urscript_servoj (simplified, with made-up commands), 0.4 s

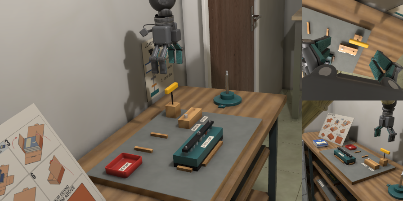R joints 145 27 32 95 -41 -70 33, 764 -211 208, 0 1 -100, 0 -100 -1, 112. Torso joints 519. Base. Camera 191 883 568, 48 -80 -36, -87 -48 -10
servoj([2.5350, 0.4726, 0.5613, 1.6505, -0.7130, -1.2218, 0.5683])
rq_move(0)
set_torso([0.519])
set_base([0.000, 0.000, 0.0000])

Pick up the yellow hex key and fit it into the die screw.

servoj([2.5111, 0.4871, 0.5316, 1.6431, -0.7364, -1.1937, 0.5424])
